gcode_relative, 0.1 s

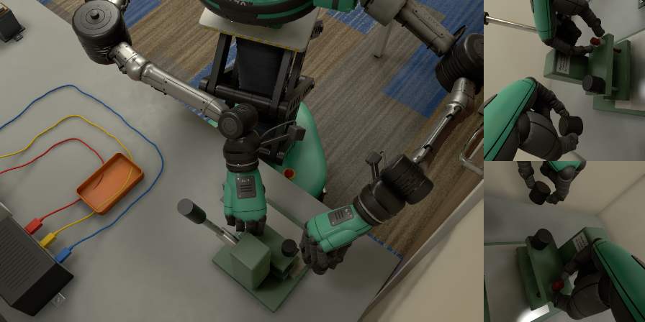R 537 182 104, 6 3 -100, 90 44 7, 8, tips 15 30 124, 16 63 125, 6 43 72, -10 40 64, -22 41 56. L 583 324 142, 47 9 -88, -35 93 -10, 13, tips 15 -27 124, 15 -65 125, 7 -45 63, -10 -43 57, -22 -42 51. Base. Camera 853 309 958, -45 -20 -87, -35 94 -4

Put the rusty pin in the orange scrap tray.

T1 G91 G1 X0.0 Y0.0 Z0.0 A0.0 B0.0 C0.0 S8.4
T1 M100 (middle) 0.0 -0.2 1.5
T1 M100 (ring) 0.0 -0.2 1.2
T2 G91 G1 X0.0 Y0.0 Z0.0 A0.0 B0.0 C0.0 S0.0
